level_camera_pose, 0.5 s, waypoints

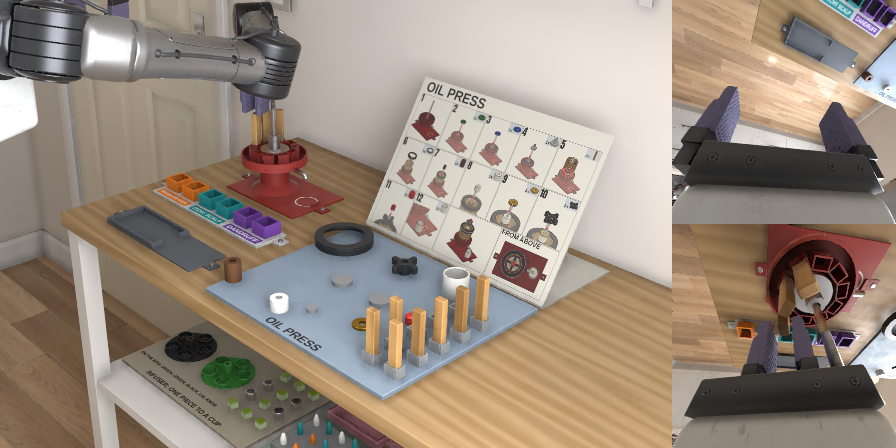R -158 662 1910, 0 100 0, 87 0 -49, 21. L -421 449 1751, 0 100 0, 83 0 -56, 94. Base. Camera 837, 0 44 90, 100 -1 0
R460666727500600500587500451021 L395612688500600500583500444094 B500500500

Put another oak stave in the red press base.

R462644724500600500593500464027
